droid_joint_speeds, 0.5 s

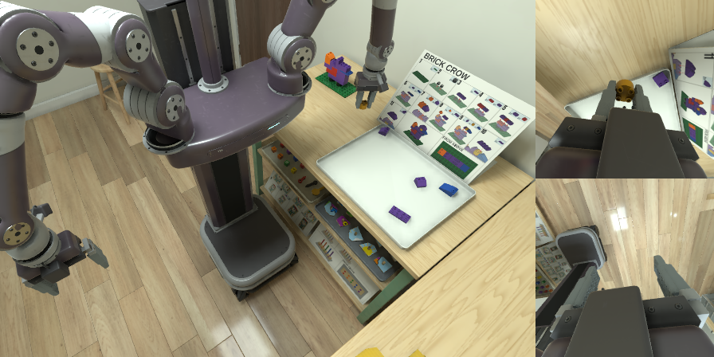R joints 60 11 42 93 0 34 -60, 238 -499 236, 0 0 -100, 0 -100 0, 94. L joints 83 24 43 99 2 14 61, 104 507 136, 1 -1 -100, 56 83 0, 30. Torso joints 796. Base. Camera 654 -273 866, -51 32 -80, 55 83 -2

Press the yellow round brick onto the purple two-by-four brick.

[0.00, 0.00, 0.00, 0.00, 0.00, 0.00, 0.00, 0.00, 0.57, 0.25, -0.24, -0.39, 0.01, 0.39, -0.04, 0.78, 0.000, 0.000, 0.000, 0.000]
